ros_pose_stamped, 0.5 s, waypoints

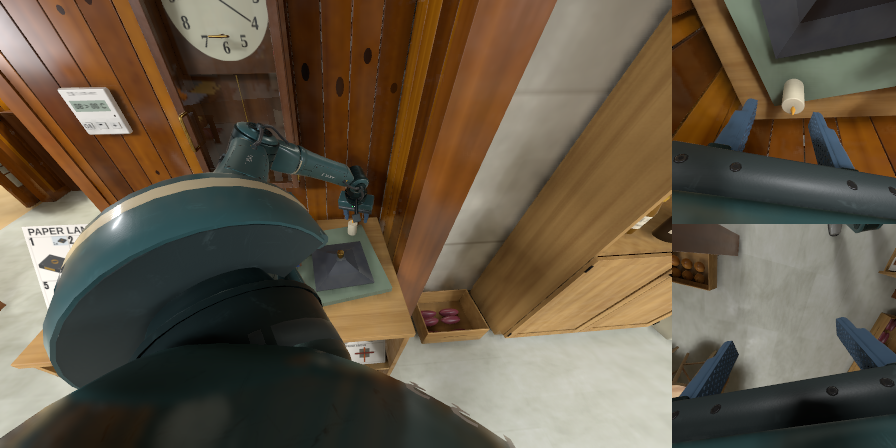R 229 -542 1137, 0 0 -100, 0 100 0, 110. L 464 575 891, 24 22 -95, -69 73 0, 58. Base. Head 59 41. Camera 73 72 1417, 39 64 -66, 86 -52 0
right_pose: {position: {x: 0.2292, y: -0.5416, z: 1.1367}, orientation: {x: 0.000, y: 1.000, z: 0.000, w: 0.000}}
right_gripper: {position: 0.1100}
left_pose: {position: {x: 0.4637, y: 0.5755, z: 0.8910}, orientation: {x: -0.364, y: 0.917, z: 0.061, w: 0.153}}
left_gripper: {position: 0.0584}
base: {forward: 0.0000, left: 0.0000, turn_left: 0.000}
head: {pan: 1.028, tilt: 0.722}

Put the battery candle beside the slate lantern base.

right_pose: {position: {x: 0.2292, y: -0.5417, z: 1.1366}, orientation: {x: 0.000, y: 1.000, z: 0.000, w: 0.000}}
left_pose: {position: {x: 0.4836, y: 0.6312, z: 0.8486}, orientation: {x: -0.415, y: 0.889, z: 0.078, w: 0.175}}
base: {forward: -0.0002, left: 0.0001, turn_left: 0.000}
head: {pan: 1.026, tilt: 0.721}
